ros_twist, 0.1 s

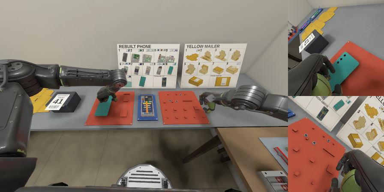R 426 -310 63, 0 0 -100, 100 4 0, 10, tips 17 30 106, 18 65 107, 6 43 75, -10 40 66, -21 39 59. L 482 223 40, 1 1 -100, -19 -98 -1, 17, tips 17 -24 106, 17 -70 108, 7 -43 74, -10 -40 66, -22 -39 60. Base. Camera 102 1 487, 69 2 -73, 3 -100 0

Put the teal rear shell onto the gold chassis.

right_twist: {linear: {x: 0.000, y: 0.000, z: 0.000}, angular: {x: 0.00, y: 0.00, z: 0.00}}
right_gripper: {position: 0.010}
right_thumb: {thumb_x: 0.000, thumb_y: 0.000, thumb_z: 0.000}
right_index: {index_x: 0.000, index_y: 0.000, index_z: 0.000}
right_middle: {middle_x: 0.000, middle_y: 0.000, middle_z: 0.000}
right_ring: {ring_x: 0.000, ring_y: 0.000, ring_z: 0.000}
right_little: {little_x: 0.000, little_y: 0.000, little_z: 0.000}
left_twist: {linear: {x: -0.025, y: 0.107, z: 0.007}, angular: {x: -0.02, y: 0.03, z: 0.65}}
left_gripper: {position: 0.018}
left_thumb: {thumb_x: 0.000, thumb_y: 0.000, thumb_z: 0.000}
left_index: {index_x: 0.000, index_y: 0.000, index_z: 0.000}
left_middle: {middle_x: 0.000, middle_y: 0.000, middle_z: 0.000}
left_ring: {ring_x: 0.000, ring_y: 0.000, ring_z: 0.000}
left_little: {little_x: 0.000, little_y: 0.000, little_z: 0.000}
cmd_vel: {linear: {x: 0.000, y: 0.000}, angular: {z: 0.00}}
